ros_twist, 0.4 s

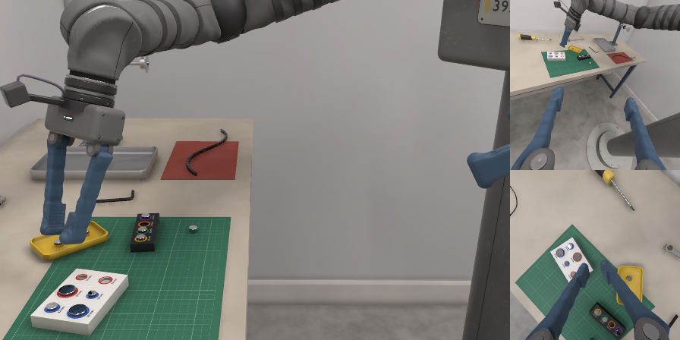R 701 -294 76, 35 7 -93, 20 -98 0, 24. L 397 109 223, 14 -85 -51, -97 -21 9, 124. Camera 947 347 409, -62 -69 -37, -75 67 0

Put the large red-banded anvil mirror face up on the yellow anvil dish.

right_twist: {linear: {x: 0.017, y: 0.072, z: -0.024}, angular: {x: 0.01, y: -0.11, z: 0.03}}
right_gripper: {position: 0.024}
left_twist: {linear: {x: 0.000, y: 0.000, z: 0.000}, angular: {x: 0.00, y: 0.00, z: 0.00}}
left_gripper: {position: 0.124}
